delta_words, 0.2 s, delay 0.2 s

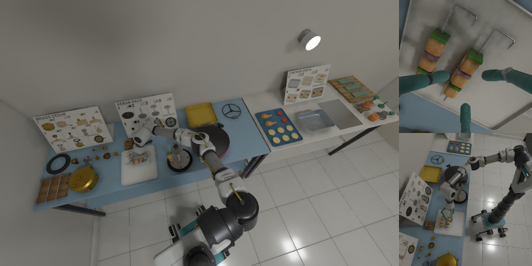R -442 1069 452, -35 93 -11, 26 -2 -97, 53, tips 0 -33 199, 29 16 199, -28 16 199. Base. Camera 1131, 0 85 53, 100 0 0

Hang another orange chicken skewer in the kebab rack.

R left 22 down 31 near 7 tipaway 0 close 6t500503500i498499500m502498500 B500500500
